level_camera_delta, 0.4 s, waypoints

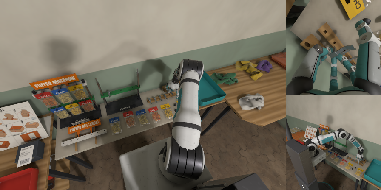R 255 920 757, -9 99 14, -95 -4 -32, 12, tips 0 -15 145, 88 -29 145, 6 12 145, -6 12 145, -26 -9 147. Base. Camera 1007, 0 79 61, 100 0 0

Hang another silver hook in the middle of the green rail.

R456479469500500500520t500541460i500500500m484466469r515467470l501500500 B500500500
